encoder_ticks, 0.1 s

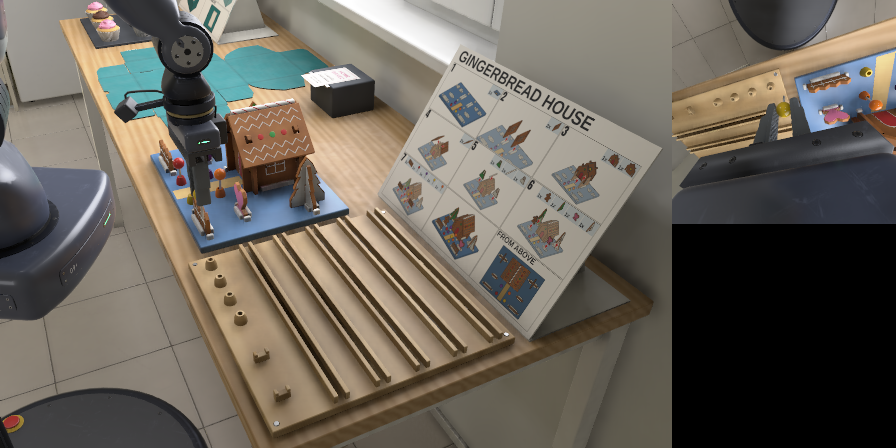R joints -23 23 122 -3 36 -5, 320 106 116, 0 -3 -100, -51 86 -3, 19. Torso joints 521. Base. Camera 578 -692 620, -6 82 -57, 100 8 1
1782,2306,3437,2019,2456,1989,19,521,0,0,2048

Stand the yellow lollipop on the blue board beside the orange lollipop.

1684,2280,3425,2035,2493,2073,15,521,0,0,2048
